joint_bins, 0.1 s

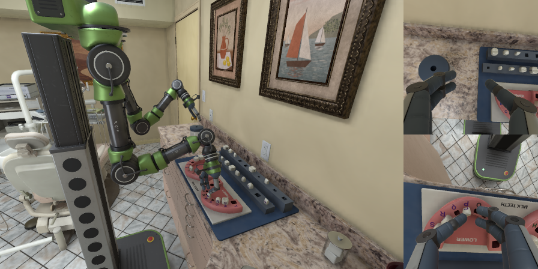R joints 3 -7 117 -36 -101 -117, 406 -290 88, -9 6 -99, -22 97 8, 15, tips 0 -15 143, 12 19 145, -12 15 145. L joints 11 9 126 48 -108 93, 549 220 268, 50 0 -87, -2 -100 -1, 52, tips 0 35 145, 12 -34 147, -12 -34 147. Torso joints 720. Base. Camera 108 -921 634, 36 86 -37, 93 -38 1

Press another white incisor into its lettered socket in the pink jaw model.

126 128 128 128 127 129 42 128 127 128 128 128 128 128 128 128 128 128 128 128 128 128 106 128 128 128 128 128 128 128 128 128 128 128 128 128
